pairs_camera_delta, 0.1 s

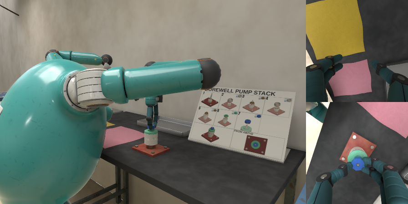R -6 99 934, -1 99 16, 21 -16 97, 19, tips 0 -18 144, 12 21 146, -12 17 146. L -284 -20 1338, -1 99 15, 85 -7 52, 68, tips 0 43 145, 12 -42 146, -12 -42 146. Base. Camera 356, 1 -99 -15

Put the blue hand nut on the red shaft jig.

R: position x=+0 y=+3 z=+0 rotation rx=-0.3 ry=+26.6 rz=+4.1 grip=-15 thumb thumb_x=+0 thumb_y=+31 thumb_z=-16 index index_x=+0 index_y=-26 index_z=-12 middle middle_x=+0 middle_y=-24 middle_z=-11 | L: position x=+0 y=+0 z=+0 grip=+1 thumb thumb_x=+0 thumb_y=+0 thumb_z=+0 index index_x=+0 index_y=+0 index_z=+0 middle middle_x=+0 middle_y=+0 middle_z=+0 | base forward=+0 left=+0 turn_left=+0.0
